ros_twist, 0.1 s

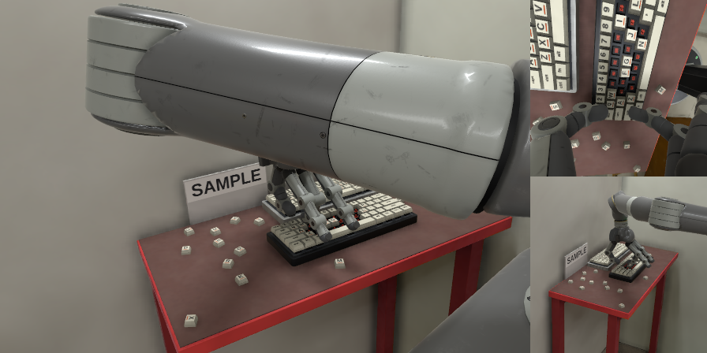R 580 -145 61, -13 1 -99, -98 12 13, 30, tips 0 -28 159, 30 125 157, 0 25 160, -30 124 157. Camera 44 319 443, 75 -55 -38, -61 -79 -8

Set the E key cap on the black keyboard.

twist: {linear: {x: 0.139, y: 0.149, z: 0.001}, angular: {x: 0.00, y: -0.08, z: 0.20}}
gripper: {position: 0.030}
thumb: {thumb_x: 0.000, thumb_y: 0.000, thumb_z: 0.000}
index: {index_x: 0.000, index_y: 0.000, index_z: 0.000}
middle: {middle_x: 0.000, middle_y: 0.000, middle_z: 0.000}
ring: {ring_x: 0.000, ring_y: 0.000, ring_z: 0.000}
